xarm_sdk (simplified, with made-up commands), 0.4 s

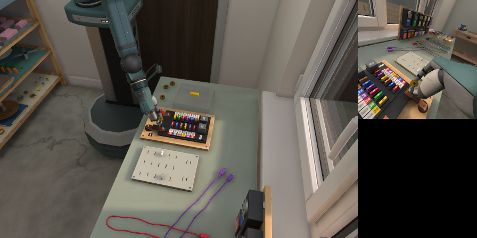R 521 440 792, -9 41 -91, 98 20 0, 8, tips 15 30 124, 15 62 125, 7 45 63. Base. Camera 1184 658 1533, -67 -14 -73, -20 98 -1
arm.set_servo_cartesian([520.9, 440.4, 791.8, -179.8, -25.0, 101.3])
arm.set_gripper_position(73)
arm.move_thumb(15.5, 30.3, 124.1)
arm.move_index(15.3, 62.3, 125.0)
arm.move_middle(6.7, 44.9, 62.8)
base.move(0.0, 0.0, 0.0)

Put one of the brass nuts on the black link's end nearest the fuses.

arm.set_servo_cartesian([521.0, 440.1, 788.4, -180.1, -25.1, 101.4])
arm.set_gripper_position(0)
arm.move_thumb(15.5, 34.9, 123.1)
arm.move_index(16.3, 58.5, 124.0)
arm.move_middle(6.7, 44.4, 65.3)
